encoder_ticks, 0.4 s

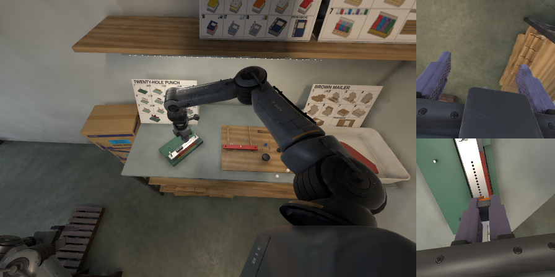R joints 88 43 -107 79 -72 2 49, 546 -322 148, 0 0 -100, -98 21 0, 15. L joints 34 6 -3 74 20 -109 15, 605 303 152, 0 0 -100, 58 -82 0, 94. Torso joints 574. Base. Camera 200 -57 813, 31 -44 -85, -82 -57 0
3053,2537,834,2951,1225,2072,2605,15,2438,2117,2013,2891,2276,805,2222,94,574,0,0,2048

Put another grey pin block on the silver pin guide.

3015,2485,809,2866,1279,2079,2566,0,2438,2117,2013,2892,2276,803,2222,94,573,0,0,2048
